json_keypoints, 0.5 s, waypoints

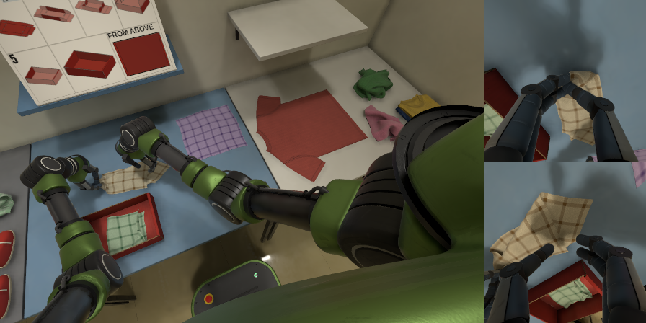R 629 137 84, 0 0 -100, -54 -84 0, 33, tips 0 -26 146, 12 25 146, -12 24 147. L 653 326 47, 0 0 -100, 89 -45 0, 0, tips 0 5 145, 12 -1 147, -12 -3 147. Base. Camera 96 -25 842, 46 -21 -86, -41 -91 0
{"right": {"points": [628.7, 137.3, 204.0, 643.0, 159.3, 83.9, 614.3, 114.6, 84.1], "thumb": [0.0, -25.7, 145.7], "index": [11.5, 24.6, 146.3], "middle": [-11.5, 24.4, 147.1]}, "left": {"points": [653.8, 325.6, 167.5, 662.4, 321.2, 47.5, 644.5, 330.1, 47.5], "thumb": [0.0, 4.9, 145.0], "index": [11.5, -1.4, 146.9], "middle": [-11.5, -3.2, 147.4]}, "base": [0.0, 0.0, 0.000]}

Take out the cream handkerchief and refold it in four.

{"right": {"points": [617.8, 185.7, 166.0, 635.5, 205.1, 45.9, 600.6, 165.0, 46.0], "thumb": [0.0, -26.0, 145.0], "index": [11.5, 24.9, 146.3], "middle": [-11.5, 24.3, 147.2]}, "left": {"points": [652.3, 322.7, 163.3, 661.8, 317.8, 43.4, 643.5, 326.0, 43.3], "thumb": [0.0, -16.5, 132.5], "index": [11.5, 16.5, 136.9], "middle": [-11.5, 15.7, 136.9]}}
